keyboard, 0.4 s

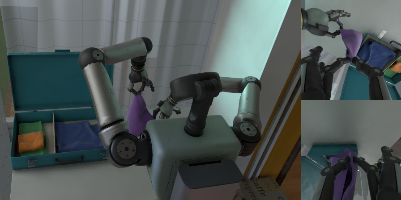R 160 1103 1304, -50 86 -13, 31 3 -95, 0, tips 0 -9 146, 23 81 144, 0 7 147, -23 77 145. L 54 917 1300, 8 99 12, -81 13 -57, 0, tips 0 11 143, 23 -77 145, 0 -7 144, -23 -78 145. Base. Camera 1320, 8 59 80, 99 -13 0

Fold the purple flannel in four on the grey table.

R> d14 r7 w8 i2 l3 L> a2 f7 w2 k1 q11 l2 x1
